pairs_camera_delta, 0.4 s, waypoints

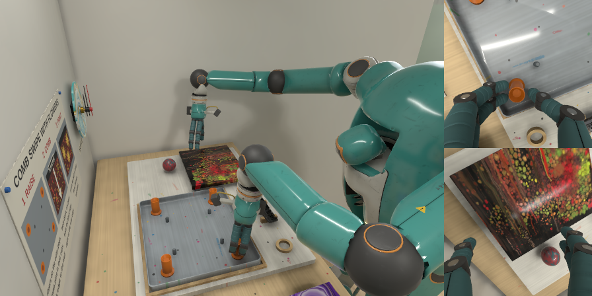R -92 -26 1170, -5 96 27, -13 26 -96, 126, tips 0 -75 145, 12 74 147, -12 74 146. L 41 230 748, -13 87 48, 15 -46 87, 30, tips 0 24 146, 12 -23 147, -12 -23 147. Base. Camera 613, 1 -89 -46

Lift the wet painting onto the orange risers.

R: thumb thumb_x=+0 thumb_y=+0 thumb_z=+0 index index_x=+0 index_y=+0 index_z=+0 middle middle_x=+0 middle_y=+0 middle_z=+0 | L: position x=+0 y=-32 z=-17 grip=+43 thumb thumb_x=+0 thumb_y=+25 thumb_z=+0 index index_x=+0 index_y=-25 index_z=+0 middle middle_x=+0 middle_y=-25 middle_z=+0
